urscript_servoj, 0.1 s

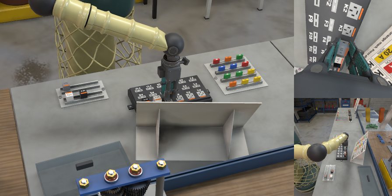R joints 108 34 60 97 104 70 -18, 781 -126 84, 0 0 -100, 96 -27 0, 27. Torso joints 622. Base. Camera 1934 -1039 1336, -62 43 -66, 56 83 2
servoj([1.8910, 0.5904, 1.0527, 1.6932, 1.8082, 1.2177, -0.3094])
rq_move(193)
set_torso([0.622])
set_base([0.000, 0.000, 0.0000])

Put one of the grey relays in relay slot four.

servoj([1.8865, 0.5871, 1.0514, 1.6892, 1.8062, 1.2144, -0.3096])
rq_move(252)
set_base([0.000, 0.000, -0.0001])
